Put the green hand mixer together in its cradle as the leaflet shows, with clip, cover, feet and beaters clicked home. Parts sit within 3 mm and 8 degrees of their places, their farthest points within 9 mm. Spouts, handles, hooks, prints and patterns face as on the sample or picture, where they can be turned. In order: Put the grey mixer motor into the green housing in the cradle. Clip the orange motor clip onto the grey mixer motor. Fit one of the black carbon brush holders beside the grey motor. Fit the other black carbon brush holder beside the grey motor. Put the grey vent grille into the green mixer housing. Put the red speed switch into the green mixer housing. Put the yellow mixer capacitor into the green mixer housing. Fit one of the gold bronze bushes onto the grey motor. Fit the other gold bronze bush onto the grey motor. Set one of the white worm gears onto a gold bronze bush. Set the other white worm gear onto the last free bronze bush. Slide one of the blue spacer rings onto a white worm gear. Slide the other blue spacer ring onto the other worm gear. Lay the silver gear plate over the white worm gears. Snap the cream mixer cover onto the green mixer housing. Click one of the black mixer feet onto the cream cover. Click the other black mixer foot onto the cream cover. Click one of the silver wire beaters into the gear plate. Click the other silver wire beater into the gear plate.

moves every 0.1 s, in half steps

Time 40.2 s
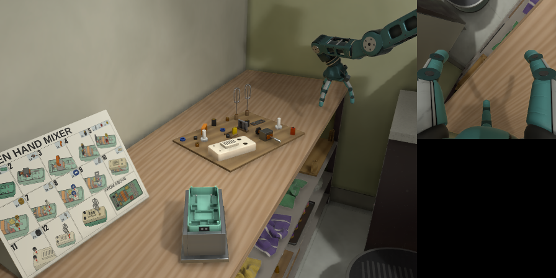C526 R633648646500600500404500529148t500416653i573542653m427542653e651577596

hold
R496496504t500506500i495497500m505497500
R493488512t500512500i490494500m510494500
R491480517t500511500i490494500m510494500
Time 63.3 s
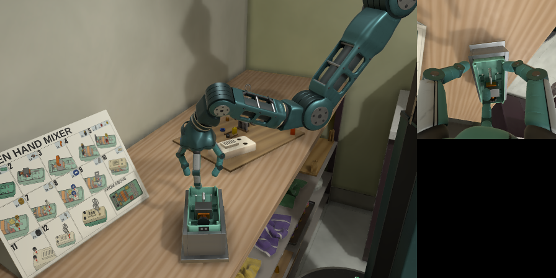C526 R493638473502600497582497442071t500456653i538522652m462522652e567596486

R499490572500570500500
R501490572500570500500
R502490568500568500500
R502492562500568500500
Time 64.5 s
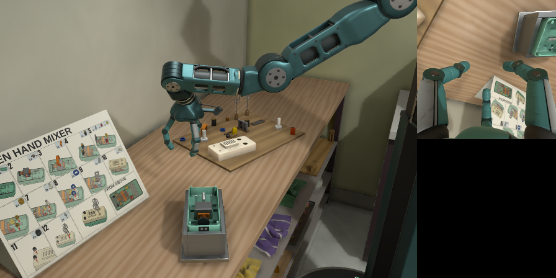C526 R481633510492600496444493418071t500456653i538522652m462522652e541572500

R479490543497568510500
R483490543495568512500
R484490539493568512500
R484492537493566514500
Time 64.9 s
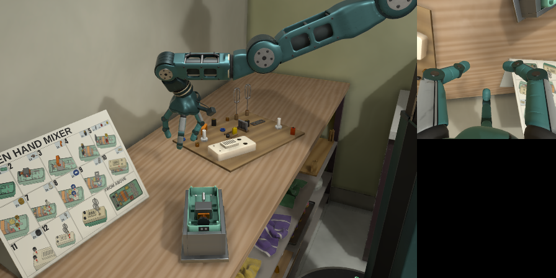C526 R477631519483599498412484454071t500456653i538522652m462522652e536562507

R484494535493566514500
R486496537491568513500
R490492537489568511500
R494490536489568509500
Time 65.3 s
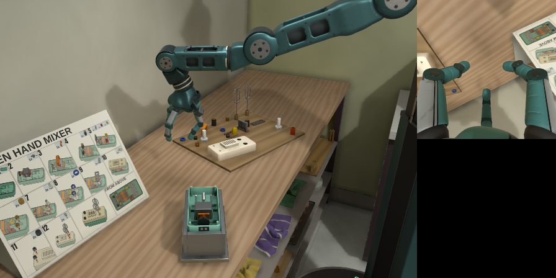C526 R474630526474597503403474501071t500456653i538522652m462522652e536559515

R500492534488568505500
R502490532488568501500
R506490532486566499500
R510488531486566497500
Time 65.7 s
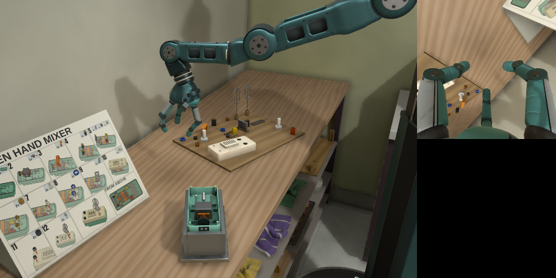C526 R474628532475597507414474543071t500456653i538522652m462522652e537558522

R512488533486568495500
R514488533486568495500
R514488535488568497500
R518488537488568497500
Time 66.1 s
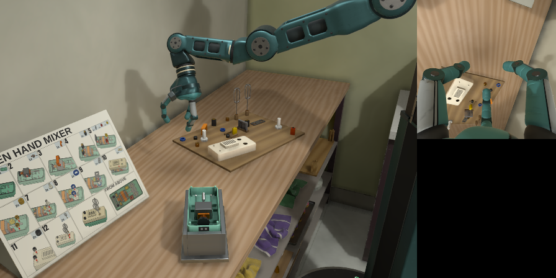C526 R477625540482598508449484584071t500456653i538522652m462522652e540562528

R519486539488568497500
R523486541488568497500
R523486541488568497500
R521486545488568499500
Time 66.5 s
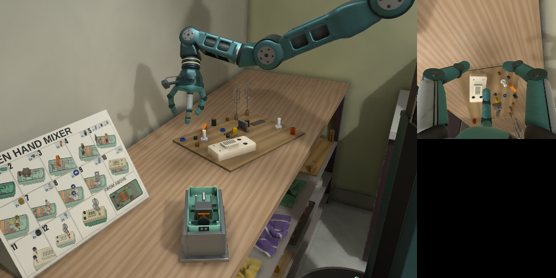C526 R481622548488599506495493600071t500456653i538522652m462522652e547569534

R513484549490568499500
R508484556490568501500
R500484564490568501500
R495486574492568503500
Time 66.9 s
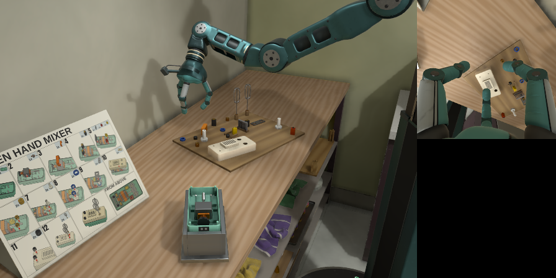C526 R483619560491599504543500590071t500456653i538522652m462522652e552572540

R493486581494568502500
R495488584494568502500
R500486588492568503500
R506486592492568503500
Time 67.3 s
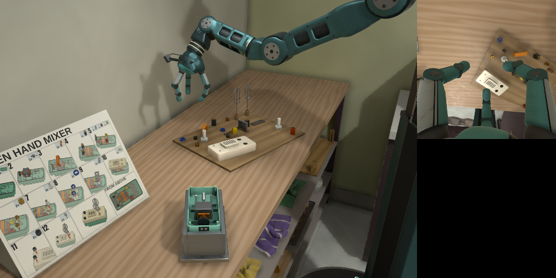C526 R482616577491600503581505559071t500456653i538522652m462522652e554568547

R512488593494568502500
R516486593494568504500
R520486595494568504500
R524488595494566506500
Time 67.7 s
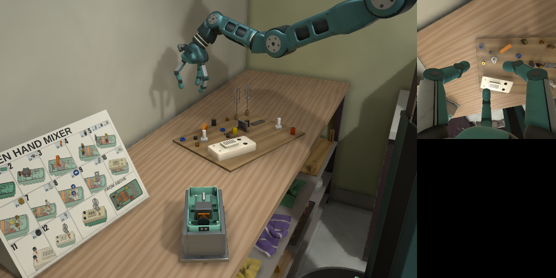C526 R485614597490600502599509513071t500456653i538522652m462522652e557564554

R524492587496558506500
R521498571496548506500
R511510541498528504500
R505526514
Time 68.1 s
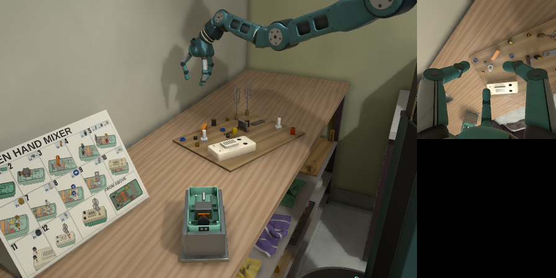C526 R489613611487599502597513480071t500456653i538522652m462522652e560561559

R498522500
hold
hold
hold
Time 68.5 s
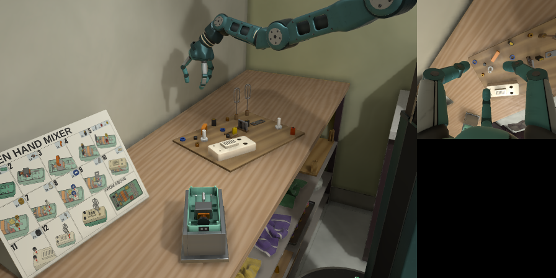C526 R489616612487599503597513478071t500456653i538522652m462522652e560561559

R502500498
R502506498e502514498
R500518498e502524498
R500534500e500534500
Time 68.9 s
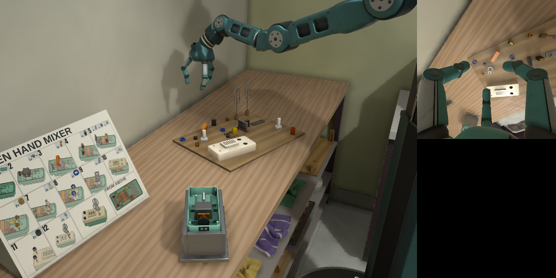C526 R489617612487599503597513479071t500456653i538522652m462522652e560564558

R500544500e500544500
R500554500e502548500
R500558500e500548500
R500556500e500546500
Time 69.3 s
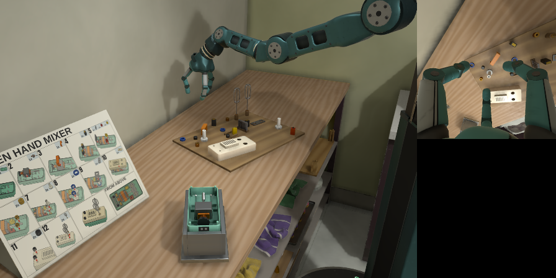C526 R489629611487599503597513479071t500456653i538522652m462522652e560573559

R498546500e500548500
R500546500e500548500
R500548500e502548500
R500550500e502548500
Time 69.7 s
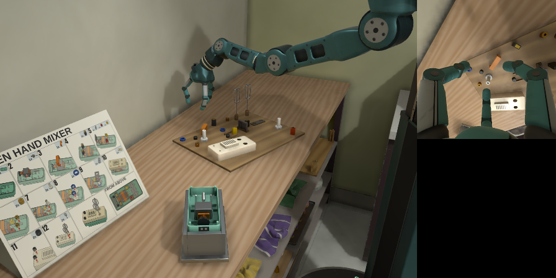C526 R489638612487599503597513479071t500456653i538522652m462522652e560583559

R500546500e500548500
R500544500e502548500
R500544500e502548500
R500544500e502548500
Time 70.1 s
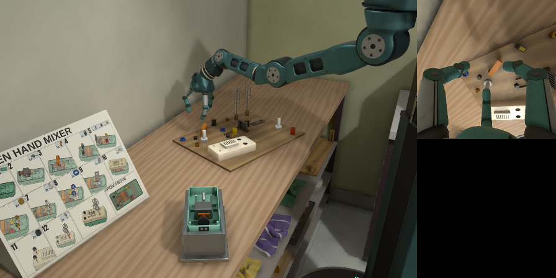C526 R489649612487599503597513479071t500456653i538522652m462522652e560593559

R500536500e502548500
R500522500e500532498
hold
hold
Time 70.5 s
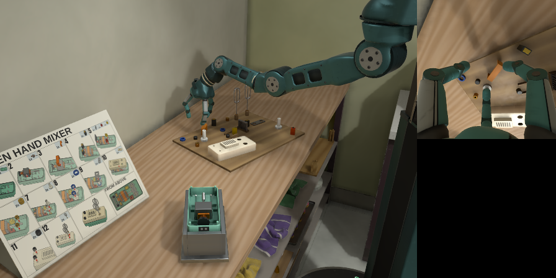C526 R489654612487599503597513479071t500456653i538522652m462522652e560600559

hold
hold
R500504500
R500512498500500502500
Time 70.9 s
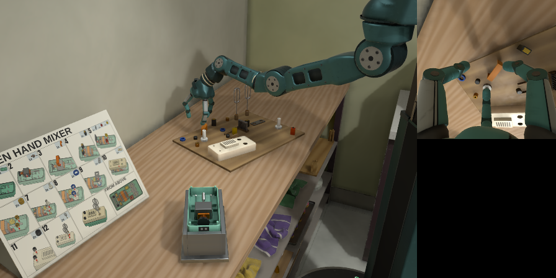C526 R489654612487599503597513479071t500456653i538522652m462522652e560599559

R500518498
R500526498
R500528500
R500530498
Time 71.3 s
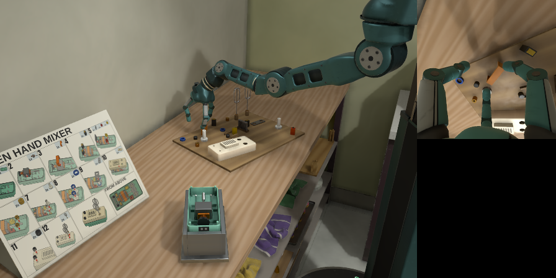C526 R489658611486599503597514479071t500456653i538522652m462522652e560600558

R500524498t500503500i498499500m502499500
R500516500t500505500i496498500m504498500
R500508500t500505500
Rt500506500i496498500m504498500
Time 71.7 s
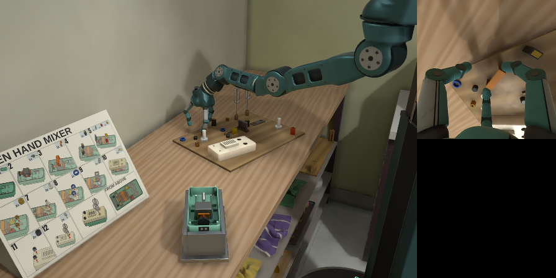C526 R489662611486599503597514479065t500459653i536521652m464521652e560600558

R500502500t500506500i496498500m504498500
Ri496498500m504498500
Rt500502499m503498499
Rt500504498i494496498m507496498
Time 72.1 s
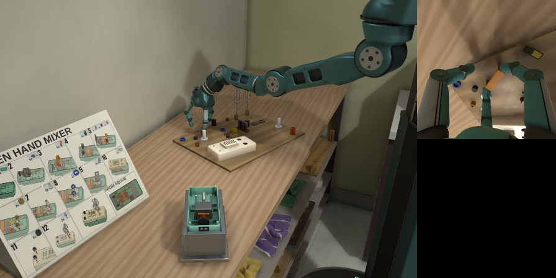C526 R489663611486599503597514479057t500465653i533519652m467519653e560599559

R500498500t500507498i490494497m511494497
R500486500t500506498i489494497m511494497
R500474500
R500468500t500494502i498499501m502499501
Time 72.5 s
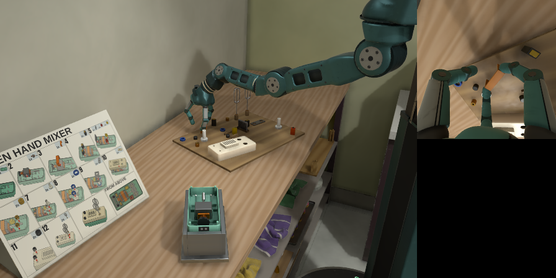C526 R489660611486599503597514479051t500472650i532518652m468518652e560600558

R500468498
R500478500i497498500
R500492500m504498499
Ri495497499
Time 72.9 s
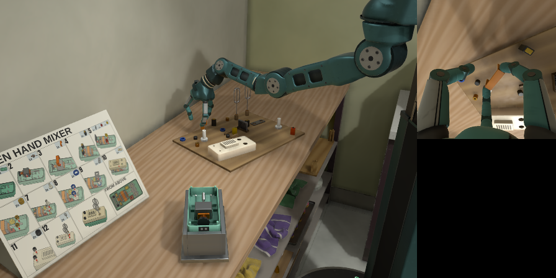C526 R489656611486599503597514479056t500466653i533519653m467519654e560601558

Rm505497499
R500498500i494497499m505497499
R500488500
R500476498i494496498m506497498
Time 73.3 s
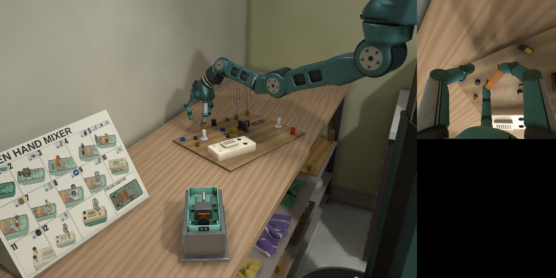C526 R489655611486599503597514479056t500466653i532519653m468519653e560601558

R497468492500498500500i493496498m506496498
R493466478500494500500m507496498
R483468447500486500500i493496498m507496498
R474474411498478498500m508496498
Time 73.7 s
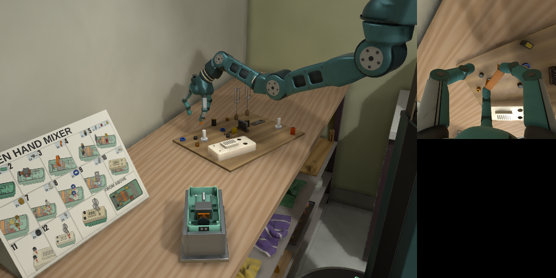C526 R487648606486599502597515483056t500465653i532518653m468519653e560603556

R473480392498472498500i492496498
R479480387500470498500m508495498
R489482386500470498500i492495497m509495497
R495484386500472498500i491495497
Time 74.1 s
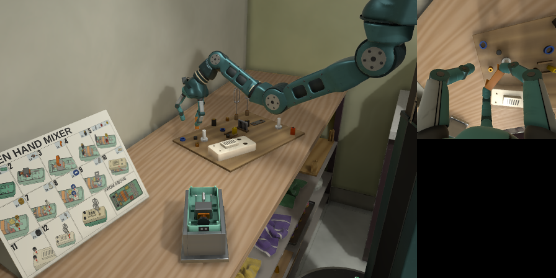C526 R483644583487599500599513504055t500465653i532518653m468518653e557611546

R501486386500472498500m510494497
R503486386500470496500
R505486385498468496500i490494497
R507486385498468496500m510494497
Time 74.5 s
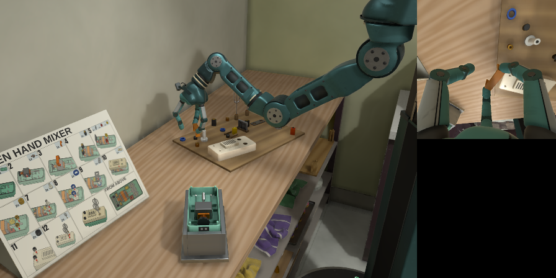C526 R484641559489599498596512525055t500465653i532518653m468518653e557618536

R509486387500468498500m511494497
R507486387500466498500i489494497
R507486385498464498500
R509486385498464498500m512493497
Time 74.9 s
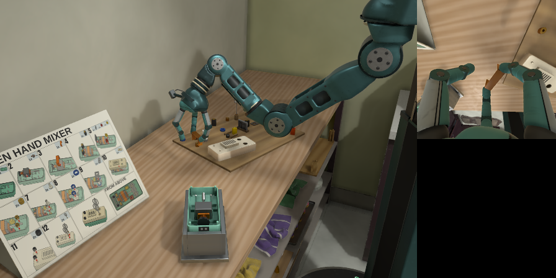C526 R485638535491599495587511547055t500465653i532518653m468518653e555622526

R511488385498462498500i488493497
R511488387498462498500
R513488389498462498500m512493496
R513488389498462500500m513493496
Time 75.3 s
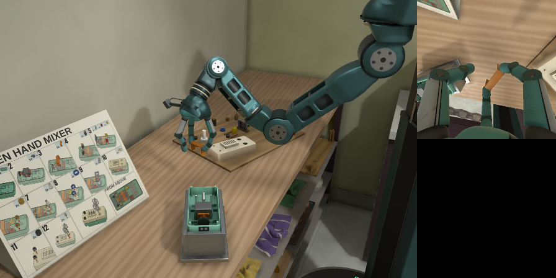C526 R488635512493599492572510569055t500465653i532518653m468518653e553623517

R513490389498460500500i487493496
R513490391498460500500
R513490395498462500500m513492496
R511492397498462500500i486492496
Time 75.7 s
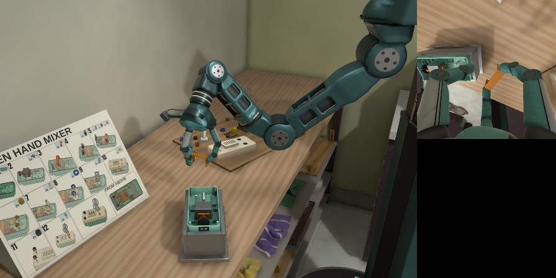C526 R491633489495599490549511586055t500465653i532518653m469518653e551622506

R511494397496462500500m514492496
R509494397496462502500
R509494395496462502500i486492495m514492495
R509496395496462502500i485492495m515492495
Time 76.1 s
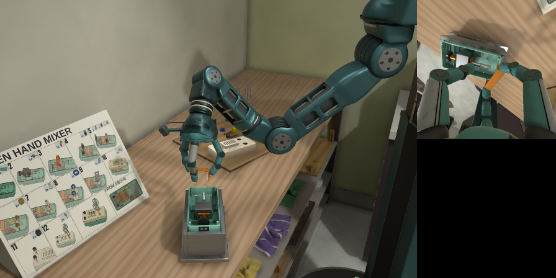C526 R493632467497599488523513596055t500465653i531518653m469518653e549619496

R513498397496462502500
R514500405496466502500i485491495m515491495
R512510435496478500500
R506518470496488500500
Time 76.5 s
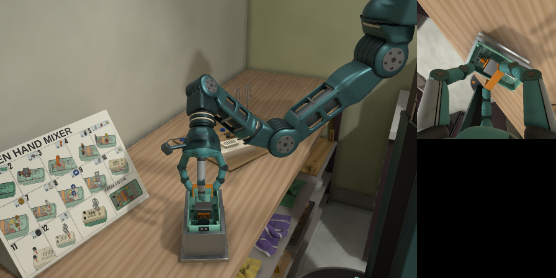C526 R495633448500599485501515599055t500465653i531518653m469518653e548616487

R503520492498496500500i484491495m516491495
R500518500
hold
Ri483490494m517490494
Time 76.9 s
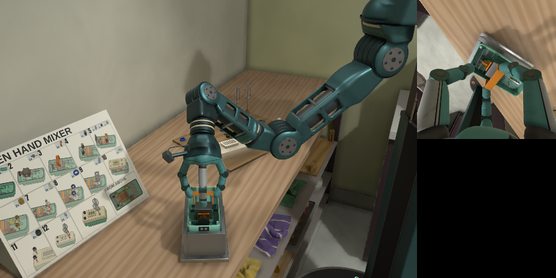C526 R496636447500599484499516599055t500465653i531518653m469518653e549618487

R500500500
hold
hold
R500506502502500500500
R500512502i482490494m518490494
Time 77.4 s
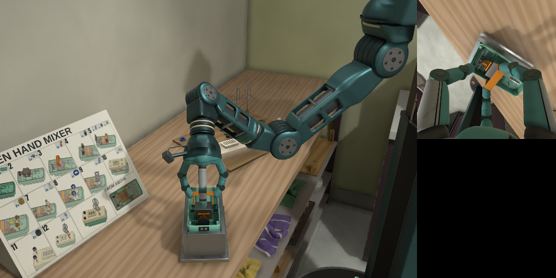C526 R496636447500599485499515599054t500465653i531518653m469518653e549618487

R500516500
R498516500
R498510500
Ri481489493m518489493
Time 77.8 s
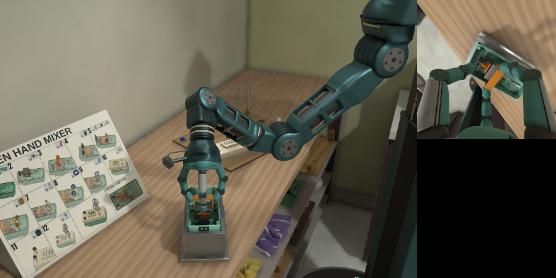C526 R496640447500599485499515599054t500465653i531518653m469518653e550619487

hold
Rm519489493
R500500500
R500508500
R500518500i480489493
R500524500m520489493
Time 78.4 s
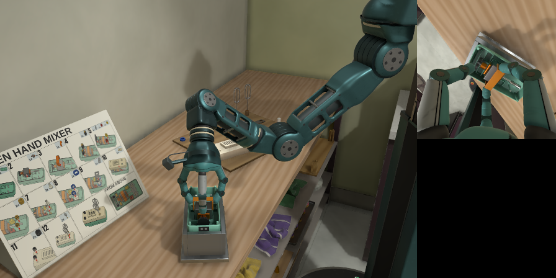C526 R495641447500599485499515599054t500465653i531518653m469518653e551620487

R500522500t500497500i483490493m517490494
R500514500t500493500i486492494m513492495
Ri487493494m512493495
Ri488493495m512493495
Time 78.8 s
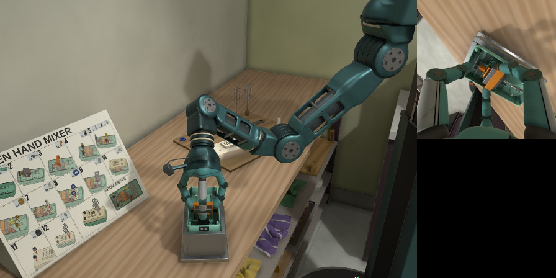C526 R495644447500599485499515599058t500461653i531518652m468518652e552621487

Ri489494495m511493495
Ri490494496m511494496
Ri491495497m510494497
Ri492495497m509495497
Ri492496498m508495497
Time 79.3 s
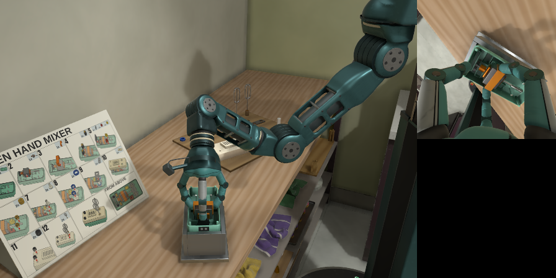C526 R495644447500599485499515599060t500459653i532518651m468518651e552621487

Ri493496498m508496497
Ri494496499m507496498
Rt500499500i496498499m505497499
Rt500498500i498499500m503498499
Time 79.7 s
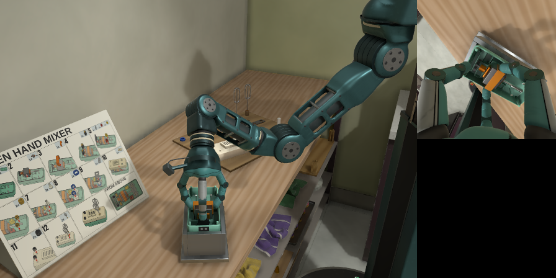C526 R495644447500599485499515599061t500458653i532519651m468518651e552621487

Rt500498500i499499500m502499500
Ri499500500m501500500
Ri501500500m499500500
Rm499501500
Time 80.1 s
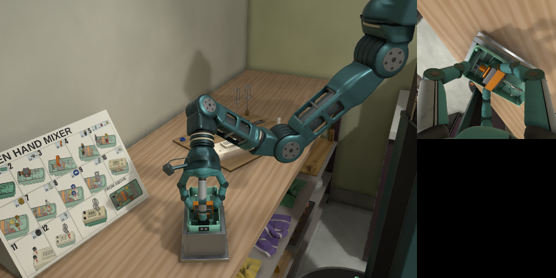C526 R495644447500599485499515599063t500457653i533519652m467519652e552621487

Ri502501500m498501500
Ri502501500m498501500
Ri503502501m497502501
Ri503502501m497502501
